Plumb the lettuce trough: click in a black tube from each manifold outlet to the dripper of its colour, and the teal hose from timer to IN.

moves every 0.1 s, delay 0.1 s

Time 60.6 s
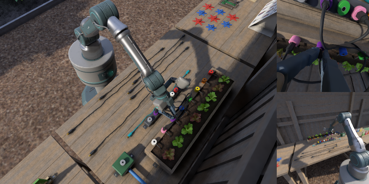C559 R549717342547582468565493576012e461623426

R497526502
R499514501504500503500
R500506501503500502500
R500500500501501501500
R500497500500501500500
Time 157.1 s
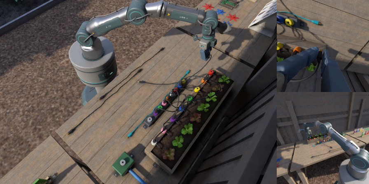C559 R607706434524596488563494577015e498641461

R518513474494493494500
R517513479497497496500
R510508488
hold
hold
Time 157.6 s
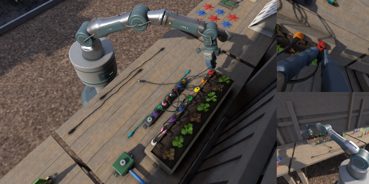C559 R616713421534592483554496584015e501648456

R497498501
hold
R498500500
R497502501
R496504501499500500500
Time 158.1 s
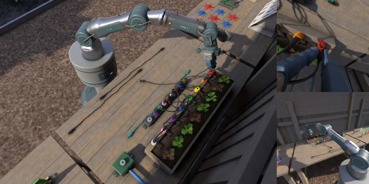C559 R616713421535592482554496584015e500648456

R497504501
R498504500
R498504500
R498504500500500500490
R498504500
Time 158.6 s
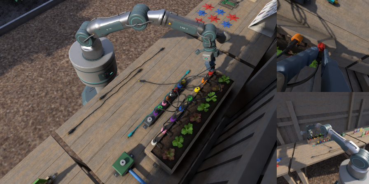C559 R615716422535592482554497584015e500647457

R498507500
R498509500501500500500
R498512500502500500500
R498516500503500501500
R498522501504500502500
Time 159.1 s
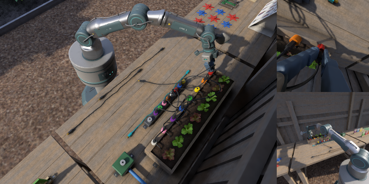C559 R615718422536592482553495584013e500647457

R497526501503500503500
R497525501502500504500
R497526501
R497525501503500504500
R498517501503500503500
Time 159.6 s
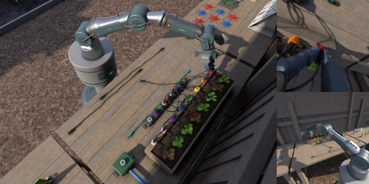C559 R615719422536592483553494584013e501649456

R498508501502500502500
R498502500502500501500
R499498500501500499500
R499497500
hold
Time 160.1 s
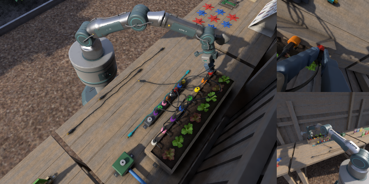C559 R615719422536592484553494584013e500647456

hold
R499497500501500499510
R499497500501500499506
hold
hold
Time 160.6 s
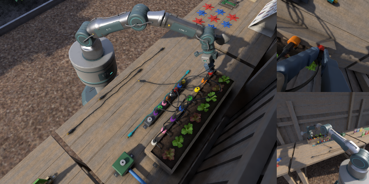C559 R615719422536592485553493584019e500647456

hold
hold
R494490501
R487475504
R479460506500500501500
R472453508502498503500
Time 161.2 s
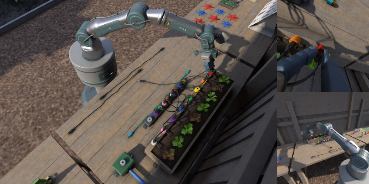C559 R614715423537592485553492584019e497642456

R468455509505496506500
R464457508507494509500
R459462507509492512500
R454467507510491514500
R450474505510491515529
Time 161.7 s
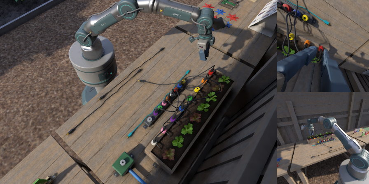C559 R596692426526596496547491588019e488629456

R448482504510491516500
R447490503510491516500
R447498501509491516500
R447504500508491517500
R446510499508491517500
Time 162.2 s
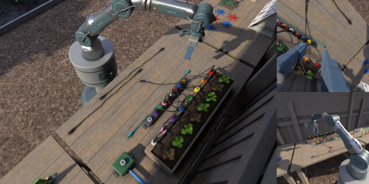C559 R570684428499599515535487593048e481624453

R446516498507492517500
R446520496506492518500
R448525496506492518500
R450528495506492518500
R451531495505492518500
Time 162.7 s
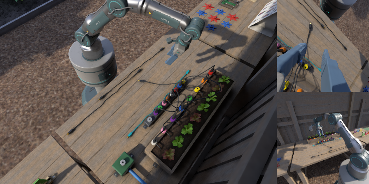C559 R542693426467592524525484596048e477621450

R454533495504492518500
R457535495503492519500
R459536494503492519500
R463536494502492518500
R466535494501492518500
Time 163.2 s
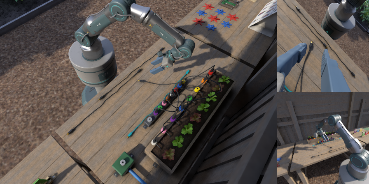C559 R519710423436574523516484597048e480626447

R471533495500492518500
R475532496500492518500
R480530497499494515500
R485528498499496510500
R490521498500497505500
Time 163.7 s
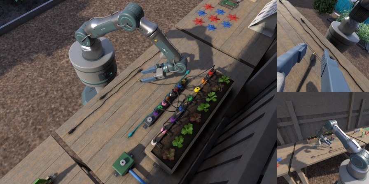C559 R505728421414549513508488599048e491639444

R495510499500499502500
hold
hold
R499500495500497499475
R498503490500495499500
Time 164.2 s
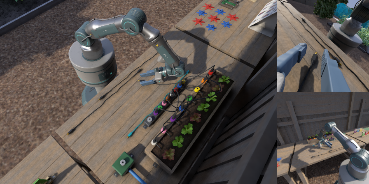C559 R503734420411545511506488599048e493643443

R498507493
R499509497
R499509500500500500485
R499508500
R499506500
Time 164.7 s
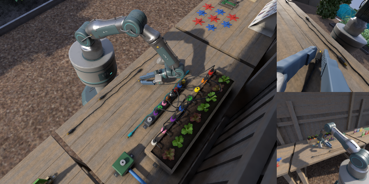C559 R502738417411545507502488599019e494646442

R499505500
hold
hold
R499501501500500500490
hold
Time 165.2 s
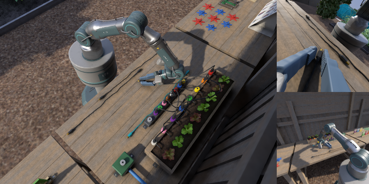C559 R502740417411545507502489599019e495647442

hold
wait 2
R499501501500500499495
hold
hold
R505488500501502496500
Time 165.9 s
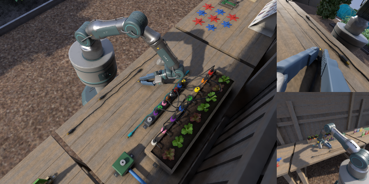C559 R502740417411545507502489599014e495647442

R511477500501505493500
R512473499501508488500
R510478499501510486500
R511480499500510484500
R512482499499511484500
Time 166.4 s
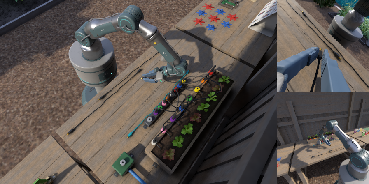C559 R508730417422560518512486598014e489639441

R512483499499511484500
R513484498498511484500
R514484498497511484500
R514484498496511484500
R514486498495511485500
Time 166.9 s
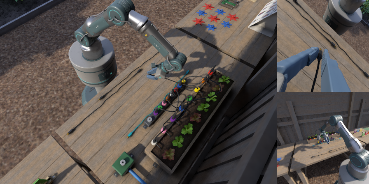C559 R516722416448580529527484595014e478627441

R515487497494511485500
R516488497494511485500
R517489496494511485500
R517491496493511486500
R517492495492511486500
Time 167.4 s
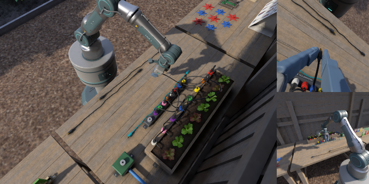C559 R525716415477594527542484589014e468617444

R517493494491511487500
R518493494491512487500
R519495493490512487500
R518497493489511488500
R518499492489511489500
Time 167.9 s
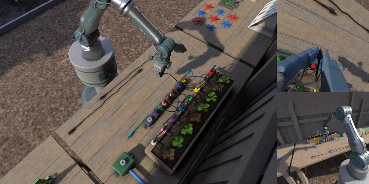C559 R535714411505599513557487581014e460610449

R519500491489512489500
R519502490489512489500
R519503489488511490500
R519505488487511491500
R520507487487512491500
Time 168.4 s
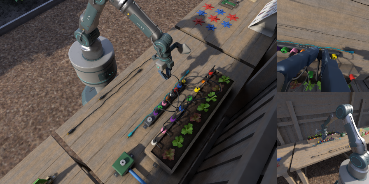C559 R546716406523597489571491569014e458607453

R521510486487512491500
R522512484488511492500
R522515483491507495500
R520516484495504498500
R512510489
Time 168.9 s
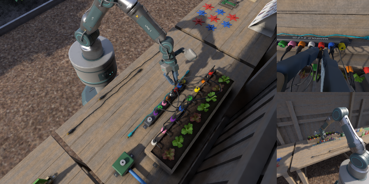C559 R558723398531589466582494557014e465611454

hold
hold
hold
hold
R498502501
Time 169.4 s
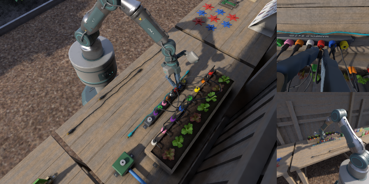C559 R560725396531589465582494557014e469614452

R498504501500500499500
R498504501
R498504500
R498504500
R499504500500500500490
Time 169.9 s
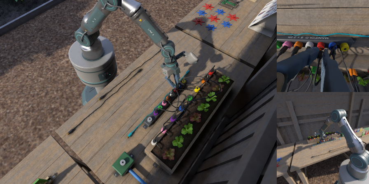C559 R560727396531588465582493557014e469614452

R499505500
R499506500
R499509500
R498512500
R497515501502500502500
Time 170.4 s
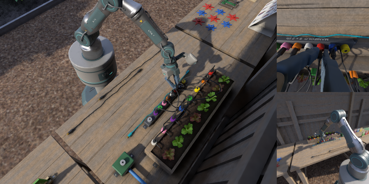C559 R560729396532588465582493557013e470615452

R496519501503500503500
R495522502503500504500
R495525502503500504500
R495525502
R495523501
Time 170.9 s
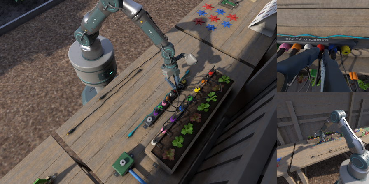C559 R560730396531588464582494557013e472616451

R496515501503500502500
R497507500502500501500
R498502500
R498499499501501500500
hold
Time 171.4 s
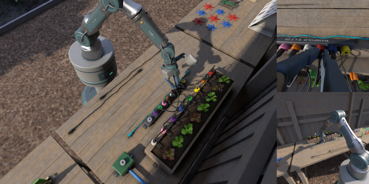C559 R560731396531589466582493557013e471616451

hold
R498498499500500499510
R498498499500500499507
hold
hold
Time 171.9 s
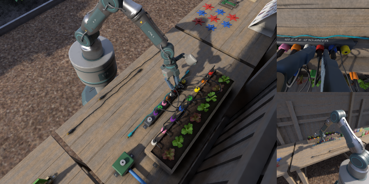C559 R560731396532588466582492557023e470616451

R497496501
R492484506501501501500
R485471513503503502500
R480466517508506504500
R480470518513509506500
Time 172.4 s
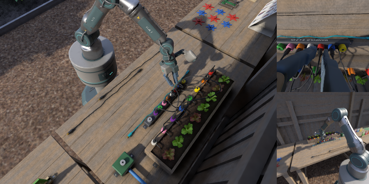C559 R556723400529590468584492554020e466612454

R481476518516510506500
R480480518516510506500
R479482518517510505500
R478485518517511504528
R478488517517511503500
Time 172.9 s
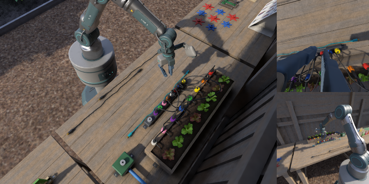C559 R546711409516598490593489535020e459607455

R477491517517510503500
R477494517517510503500
R477496517517511502500
R477498517517511501500
R477500516517511500500
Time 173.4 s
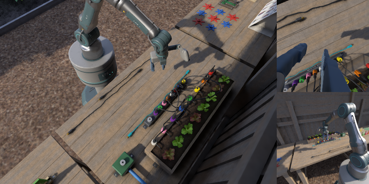C559 R534708418512598518598486511048e453605454

R478502515516511500500
R478503515516510500500
R478505515516510499500
R479507514516511498500
R480509513516511497500
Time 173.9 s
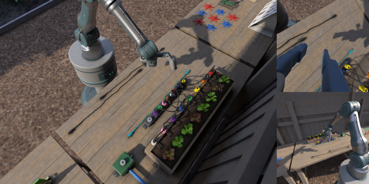C559 R523710426519588543598485486048e448603451

R480510512516511496500
R481511511516511496500
R482512511515511496500
R484513510515511495500
R485514509515511495500
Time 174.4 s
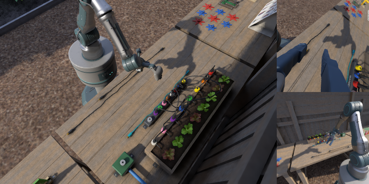C559 R513717432537571560591486461048e444604445

R486516507515511494500
R487517506514511494500
R489517505514511493500
R491518505513510493500
R493523504509508495500
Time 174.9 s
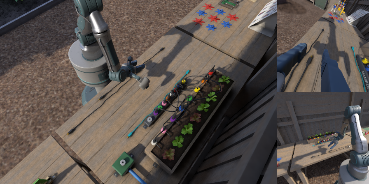C559 R507726435557548567579489440048e444610432

R495525504505505497500
R496516503
R498505501501500500500
R499499501500500500500
R500499501
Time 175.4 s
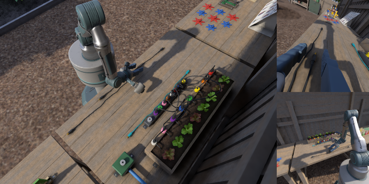C559 R505734436564540566574491434048e447618421

hold
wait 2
R500499501
R501499502
hold
hold
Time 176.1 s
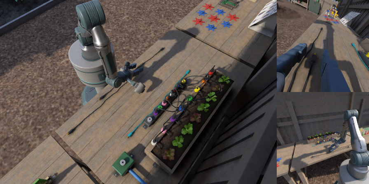C559 R505734437564540566574491434048e447618421

hold
R495502504500499500475
R491505507
R493509505
R497510502500500500479
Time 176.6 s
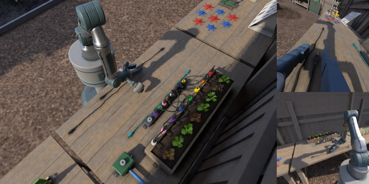C559 R503736438563540566575491434029e447619421

R500509501
R500507501
R500506501
R499505500
R499503501
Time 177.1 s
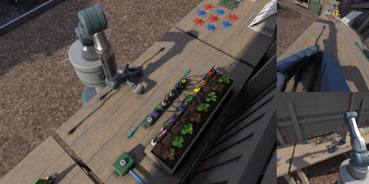C559 R503740438563540567575491435019e449622417

R499503500499500500491
hold
hold
R500502499
hold
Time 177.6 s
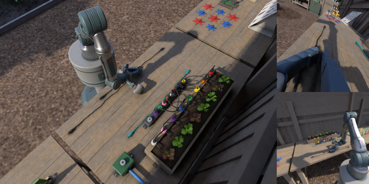C559 R503740439563539567575491435015e449623417

R500502499499500501494
hold
R500502499499500501504
hold
hold
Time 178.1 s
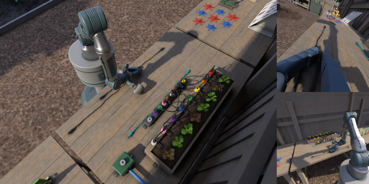C559 R503740439563539567576491435014e449623417

hold
hold
R499487493497499501500
R498471487495498502500
R499462486492493504500
R504464486490489506500
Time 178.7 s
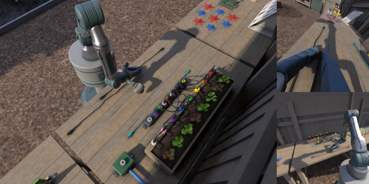C559 R502733435560544567577490437015e446618421

R510467484488487506500
R513469483487488506500
R515469483487488505500
R518470482487488505500
R521471480487488505500
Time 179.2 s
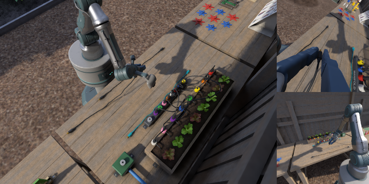C559 R508716425538565566591487460015e443607437

R523472479486488504500
R525472478486488503500
R526473478486488502500
R528476477486488502500
R529477476486488502500
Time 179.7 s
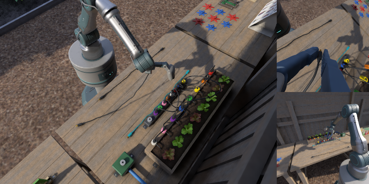C559 R522702413519583553598487485015e448607441

R530479476485488501500
R531480476485488500500
R532483476485488499500
R532485476485488499500
R531488476485489498500
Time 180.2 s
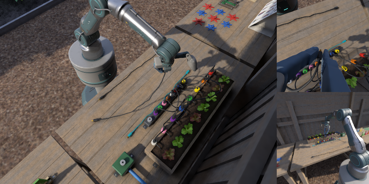C559 R539692399508595532599488512015e460614439

R531490477485489498500
R531493477485488497500
R531496478485488497500
R529500479485489496500
R527503480485489495500
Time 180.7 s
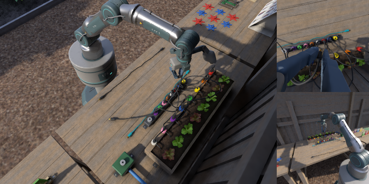C559 R557688387507600507593491536015e472623437

R525507481485488494500
R523511483485488494500
R521516484486489493500
R519521486486489493500
R516529488487490492500
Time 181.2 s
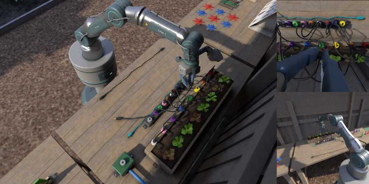C559 R570695377519597484582494557015e477627438

R513536490489491493500
R507537493493495495500
R503532497
R499519499
hold
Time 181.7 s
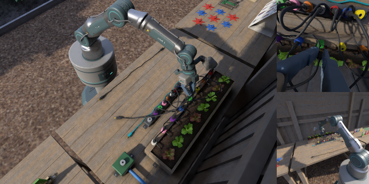C559 R576712374528592473575496566015e478627439

R497499500
R498498500500499500500
hold
hold
hold
hold
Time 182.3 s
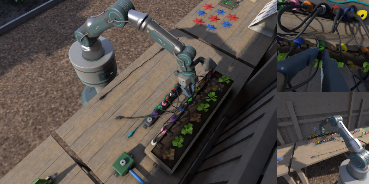C559 R576713374529592474574496567015e478628439

R498498501
R497498500
hold
hold
hold
R503497505
